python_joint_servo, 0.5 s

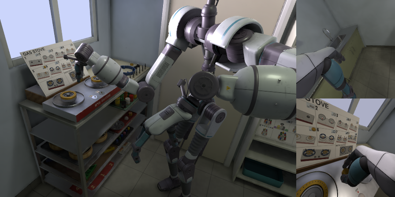R joints 38 -1 14 104 -50 -110 63, 646 -446 177, 13 -6 -99, -16 -99 4, 24, tips 22 35 153, 31 77 155, 5 81 154. L joints 69 92 -64 131 61 -58 47, 520 422 292, 0 0 -100, -100 0 0, 119, tips 22 14 152, 30 -130 154, 6 -130 154. Torso joints 552. Base. Camera 776 829 755, -40 -77 -50, -90 42 7
right.servo_j([0.663, -0.022, 0.238, 1.810, -0.870, -1.913, 1.106])
right.gripper.move(0.024)
right.move_thumb(0.022, 0.035, 0.153)
right.move_index(0.031, 0.077, 0.155)
right.move_middle(0.005, 0.081, 0.154)
left.servo_j([1.209, 1.609, -1.109, 2.279, 1.068, -1.012, 0.829])
left.gripper.move(0.119)
left.move_thumb(0.022, 0.014, 0.152)
left.move_index(0.030, -0.130, 0.154)
left.move_middle(0.006, -0.130, 0.154)
torso.move(0.552)
base.move(0.000, 0.000, 0.000)

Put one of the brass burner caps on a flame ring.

right.servo_j([0.696, 0.005, 0.084, 1.704, -0.695, -1.821, 1.088])
right.gripper.move(0.009)
right.move_thumb(0.025, 0.053, 0.148)
right.move_index(0.029, 0.066, 0.151)
right.move_middle(0.006, 0.074, 0.152)
left.servo_j([1.210, 1.610, -1.108, 2.281, 1.068, -1.012, 0.829])
